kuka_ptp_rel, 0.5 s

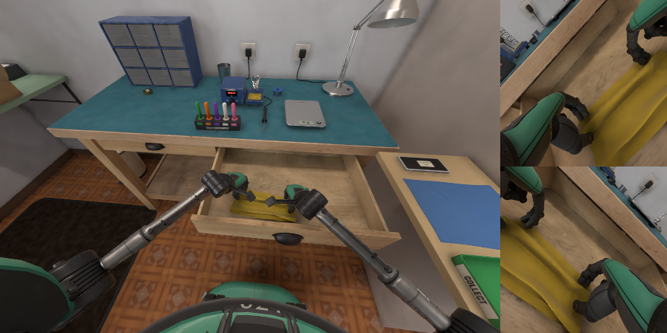R joints 13 30 -41 110 2 -69 47, 438 -111 744, -1 -1 -100, 100 3 -1, 32, tips 15 23 124, 24 70 126, 7 70 125, -10 41 64, -21 39 58. L joints 20 28 -42 102 15 -60 27, 473 83 745, 0 0 -100, -94 33 0, 29, tips 15 -26 124, 24 -71 126, 6 -70 125, -10 -40 63, -21 -40 56. Torso joints 276. Base. Head 5 44. Camera 121 7 1326, 65 6 -76, 9 -100 -1

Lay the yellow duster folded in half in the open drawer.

R: PTP_REL {A1 1.14, A2 -0.70, A3 0.08, A4 -1.42, A5 0.54, A6 0.18, A7 -0.62}
R: GRIP(40.5)
R: SET_thumb({thumb_x 0.9, thumb_y 2.3, thumb_z 0.4})
R: SET_index({index_x -0.1, index_y 0.1, index_z 0.2})
R: SET_little({little_x -0.3, little_y 0.3, little_z 1.3})
L: PTP_REL {A1 1.03, A2 -0.91, A3 -0.18, A4 -1.53, A5 0.20, A6 0.15, A7 -0.41}
L: GRIP(34.5)
L: SET_thumb({thumb_x 0.8, thumb_y -2.7, thumb_z -0.1})
L: SET_index({index_x 0.4, index_y 2.3, index_z 0.3})
L: SET_middle({middle_x 0.3, middle_y 1.7, middle_z -0.8})
L: SET_ring({ring_x 0.1, ring_y 0.1, ring_z 1.1})
L: SET_little({little_x -0.3, little_y -0.1, little_z 1.6})
